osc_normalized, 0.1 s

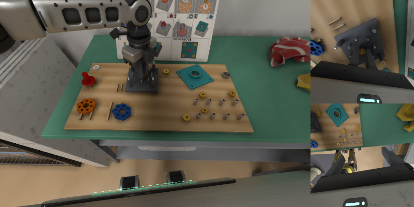R 314 -344 333, 0 0 -100, 0 -100 0, 110. L 480 0 51, 0 0 -100, 73 -68 0, 19. Base. Head -6 56. Camera 111 -8 391, 56 -6 -83, -11 -99 0

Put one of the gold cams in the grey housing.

[0.000, 0.000, 0.000, 0.000, 0.000, 0.000, -1.00, 0.000, 0.000, -0.018, 0.000, 0.000, 0.000, 1.00, 0.000, 0.000, 0.000, 0.000, 0.000]
